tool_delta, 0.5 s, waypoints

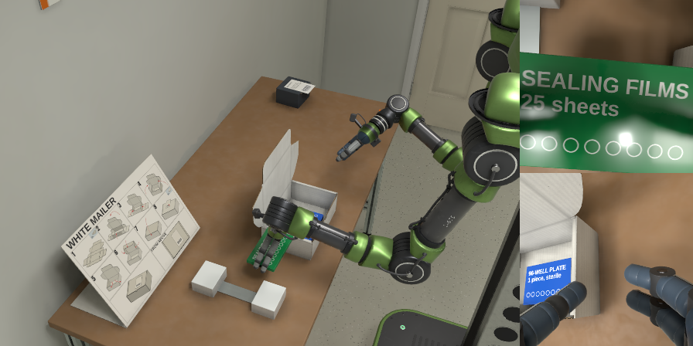R 274 1118 1450, -67 74 -5, 35 38 86, 30, tips 0 -25 145, 12 23 146, -12 23 146. L 34 1178 1088, -21 97 9, 42 1 91, 126, tips 0 80 142, 12 -79 143, -12 -80 143. Base. Camera 2063, 0 63 77, 100 0 0

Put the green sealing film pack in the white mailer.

R500500500500500500499t500500500i500500500m500500500 L477675500500500499500t500481507i500514505m500516506 B500500500
